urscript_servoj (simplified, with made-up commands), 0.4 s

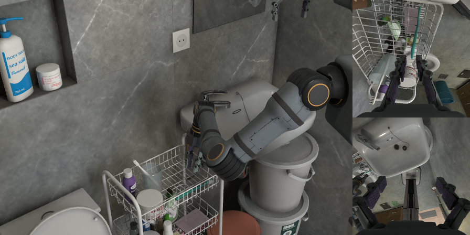R joints 111 -22 3 8 -113 23, 607 13 1316, 0 0 -100, 0 -100 0, 106. L joints -9 50 103 37 -95 -48, 378 463 880, -6 22 -97, -85 -52 -6, 23. Torso joints 799. Camera -830 784 1874, 83 -18 -53, -23 -97 -3
right: servoj([1.9390, -0.3755, 0.0552, 0.1426, -1.9665, 0.4080])
right: rq_move(0)
left: servoj([-0.1647, 0.8748, 1.7992, 0.6501, -1.6495, -0.8421])
left: rq_move(200)
set_torso([0.799])

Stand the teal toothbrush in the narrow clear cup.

right: servoj([1.9399, -0.3757, 0.0537, 0.1432, -1.9662, 0.4083])
left: servoj([-0.1296, 0.8220, 1.7695, 0.6234, -1.6980, -1.0256])
